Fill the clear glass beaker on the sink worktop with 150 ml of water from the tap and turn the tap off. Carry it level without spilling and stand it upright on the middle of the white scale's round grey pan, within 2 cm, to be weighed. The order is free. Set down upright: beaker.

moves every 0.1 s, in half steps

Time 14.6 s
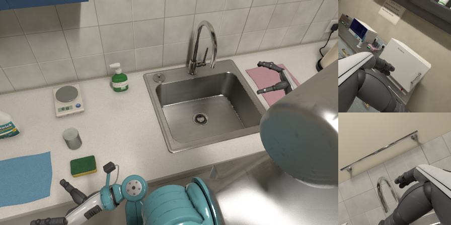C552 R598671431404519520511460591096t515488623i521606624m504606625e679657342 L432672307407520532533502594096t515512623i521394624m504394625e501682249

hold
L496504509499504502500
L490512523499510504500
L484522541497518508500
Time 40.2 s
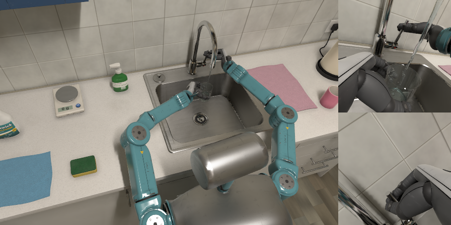C552 R560713516411521541542500591000t514538623i519548624m504551625e634715416 L558735469583552522526500403055t515487624i521418625m504418625e479702378

hold
hold
hold
hold
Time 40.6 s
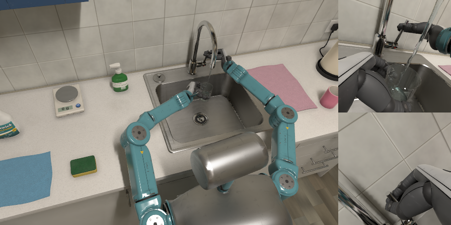C552 R560713516411521541542500591000t514538623i519548624m504551625e634715416 L558735469583552522526500403055t515487624i521418625m504418625e479702378

hold
hold
hold
hold
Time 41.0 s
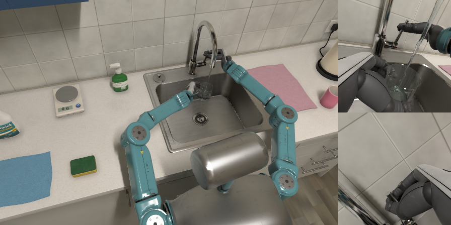C552 R560713516411521541542500591000t514538623i519548624m504551625e634715416 L558735469583552522526500403055t515487624i521418625m504418625e479702378

hold
hold
hold
hold
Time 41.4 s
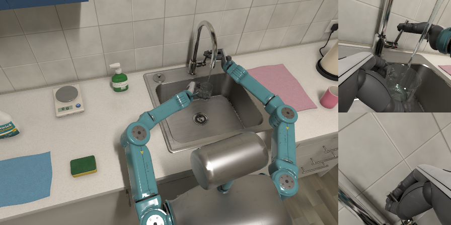C552 R560713516411521541542500591000t514538623i519548624m504551625e634715416 L558735469583552522526500403055t515487624i521418625m504418625e479702378

hold
Lt503479497
hold
hold
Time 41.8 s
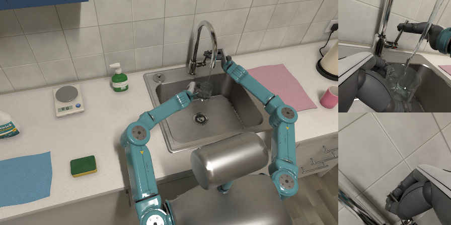C552 R560713516411521541542500591000t514538623i519548624m504551625e634715416 L558735469583552522526500403055t516488624i521418625m504418625e479702378

hold
hold
hold
hold
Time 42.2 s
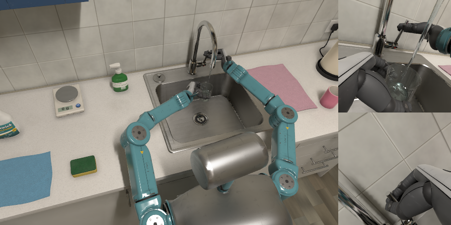C552 R560713516411521541542500591000t514538623i519548624m504551625e634715416 L558735469583552522526500403055t516488624i521418625m504418625e479702378

hold
hold
hold
hold
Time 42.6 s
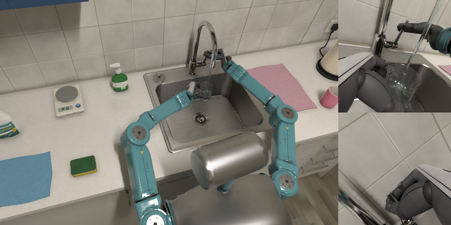C552 R560713516411521541542500591000t514538623i519548624m504551625e634715416 L558735469583552522526500403055t516488624i521418625m504418625e479702378

hold
hold
hold
hold
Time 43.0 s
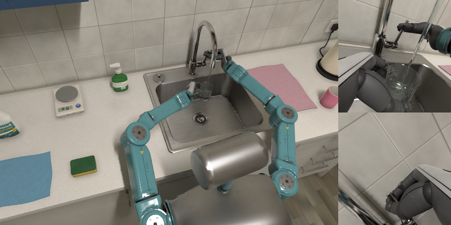C552 R560713516411521541542500591000t514538623i519548624m504551625e634715416 L558735469583552522526500403055t516488624i521418625m504418625e479702378

Lt500479497
hold
hold
hold
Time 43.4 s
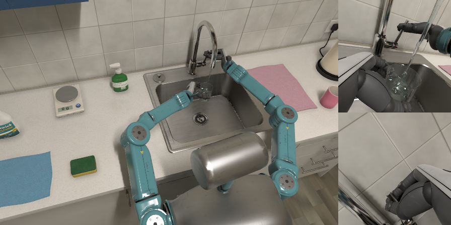C552 R560713516411521541542500591000t514538623i519548624m504551625e634715416 L558735469583552522526500403055t515488624i521418625m504418625e479702378

hold
hold
hold
hold
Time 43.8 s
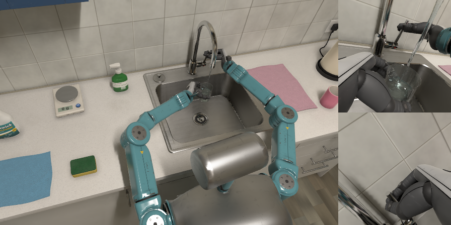C552 R560713516411521541542500591000t514538623i519548624m504551625e634715416 L558735469583552522526500403055t515487624i521418625m504418625e479702378

hold
hold
hold
Rt504521491m501489493
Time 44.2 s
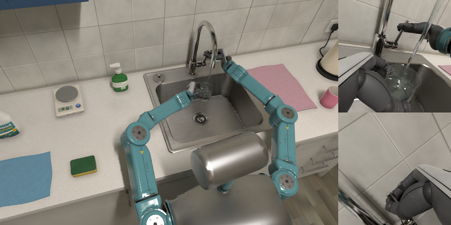C552 R560713516411521541542500591000t514538623i519548624m504551625e634715416 L558735469583552522526500403055t515487624i521418625m504418625e479702378

hold
Lt503479497
hold
Ri500485493m501487493
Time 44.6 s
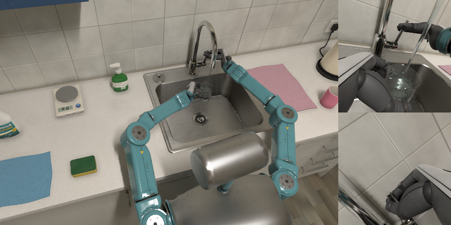C552 R560713516411521541541500591000t514538623i519548624m504551625e634715416 L558735469583552522526500403055t516488624i521418625m504418625e479702378

hold
Ri499486494m501488493
Rt504522491i498489495m503489493
hold
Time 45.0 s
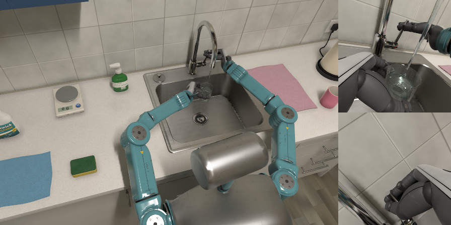C552 R560713516411521541541500591000t515538623i521548625m507548624e634716416 L558735469583552522526500403055t516488624i521418625m504418625e479702378

Rt504522491i498485493m498488492
Ri501482492m498490494
hold
Ri499487494m500491494
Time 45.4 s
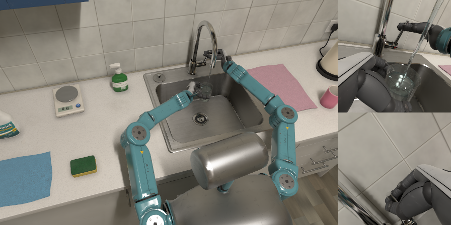C552 R560713516411521541541500591000t514538623i521547624m507548624e634715416 L558735469583552522526500403055t516488624i521418625m504418625e479702378

R512502503m498490493
R507502514i498489495m500491494
R506504528t505524490m501491495
R504502538i497492496m501494497
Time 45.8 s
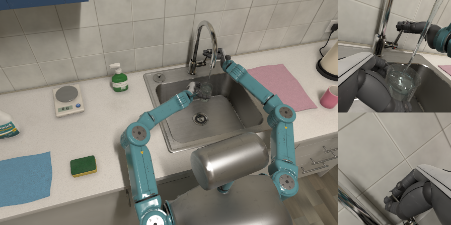C552 R558712518411521540541500591000t515538623i523545624m503545622e631715417 L558735468583552522526500403055t516488624i521418625m504418625e479702378

R504504538m501498499e456482508
R508504527t503524490i496490495m500497499
hold
hold
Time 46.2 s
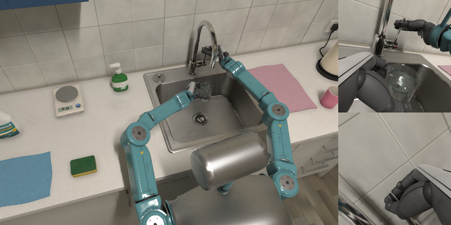C552 R557712522411521540541500591000t515538623i522546624m504543622e624712418 L558735468583552522526500403055t516488624i521418625m504418625e479702378

Ri498488494m501498499 Lt501479497
Ri498488494
R515506506t502513496i500494497m500499499 L496498500
R516506502t500501500i501500500m499500500 L483492495500496500500
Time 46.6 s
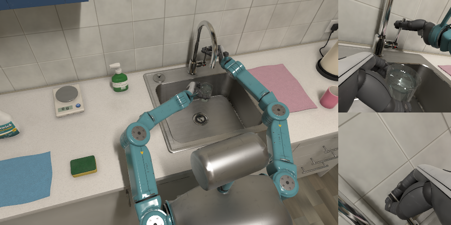C552 R557712522411521541542499591000t514537624i521545624m504543622e624712418 L557735468583552522526500403055t516488624i521418625m504418625e479702378

R516506498t500499500i501502501m499501500 L465482490500492500500
R516506493t500500499i500502500m499502500 L449472483499490502500
R512504492t500503499i500500499m500501500 L433464475499488502500e445468466
R509502493t500503499i500501500m500500499 L422460470499484502500e437470459
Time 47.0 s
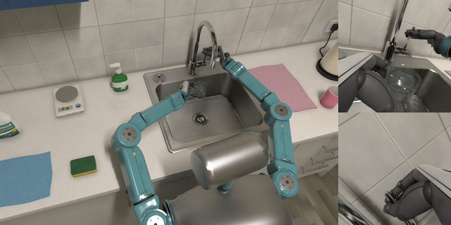C552 R559712521411521541542500591000t515534624i521547624m503547623e627713417 L547729465581552528533500406055t515488624i521418625m504418625e470698373

R509502495t500498499i500507501m500505499 L413462469499482502500e435474454
R509502495t500490500i501521502m500516500 L411466470499482502500e436476450
Rt499494500i500512501m501512500 L409468469500482500500e443478449
Rt500491500i500510500m502515501 L406472470500480500500e444484447
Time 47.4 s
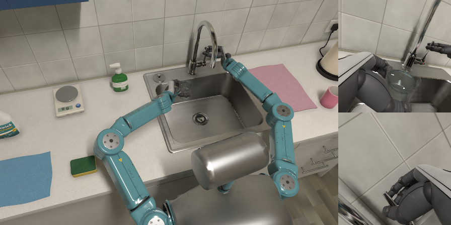C552 R560712520411521541542500591019t515527624i522562626m502560624e629713417 L528722459576553539545500411055t515488624i521418625m504418625e456693363

R506502496t500496500m501507501 L401480472497480501500e447490446
R521494487t500491500i500508500m501509501 L401478472499480502500e450490443
R536494480t500495500m500504501 L398486474499478502500e454496444
R544490477t500491500i500509500m500507500 L397490477499478502500e457500446
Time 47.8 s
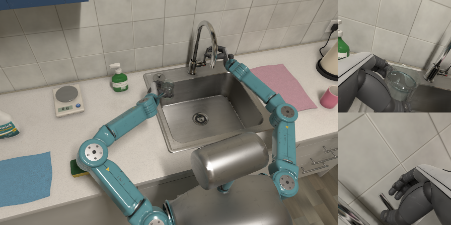C552 R564712518411521541542500591035t515519624i522569625m504570625e634713416 L507718454568553550559500419055t515488624i521418625m504418625e446691351

R552488467500502500500t500495500m500505500 L398492475497476501500e459506447
R557488456499502497500t500491500i499508500m500509500 L398492475498476499500e463508448
R559488446498502495500t500495500i499505500m500505500 L398492475500478500500e467510450
R560488438496504494500t500491500i500508500m500508500 L395492476499478502500e469510448
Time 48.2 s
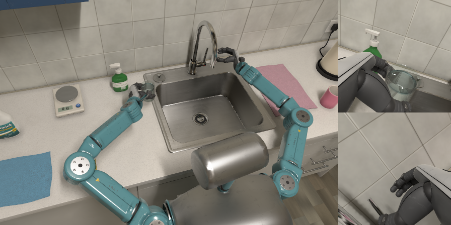C552 R575709510412523543544500590052t515511624i521578625m504579625e649713410 L484716449559553561572500430055t515488624i521418625m504418625e437693340

R561490434496504494500t501495500i500505500m500504500 L397494477499476502500e473510450
R562490433496504494500t501491500i500508500m500508500 L398492480500476500500e478512459
R559490436496504494500t500496500i500504500m500504500 L398492484500476500500e482512465
R554490442496502494500t500492500i500508500m500509500 L396494490500476500500e486510471
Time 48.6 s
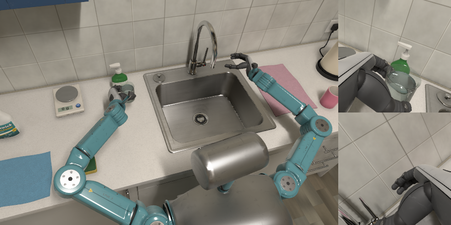C552 R589707496415527546548500588068t515503624i521586625m504586625e664713400 L462715445548554570583500444055t515488624i521418625m504418625e432696330

R545494454496502494500t500495500i500505500m500505500 L398496495499476502500e491506479
R531496465t500491500i500509500m500509500 L399494499499476502500e493506484
R517498481499500497500t500495500 L399496504500474500500e497506497
R507498494t500499500 L400498511500474500500e500506506
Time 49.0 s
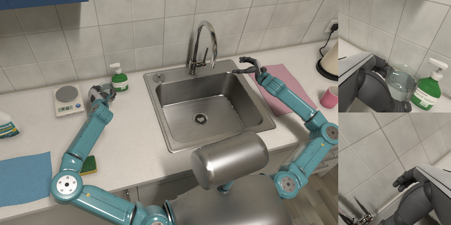C552 R596707489417530546549500587087t515494624i521596626m504595625e671713393 L440714445535554577591500459055t515488624i521418625m504418625e431697327

R501500498t500503500 L403498516500476500500e505498515
L404498519500476500500
L407498522499474502500
L409500527499474502500
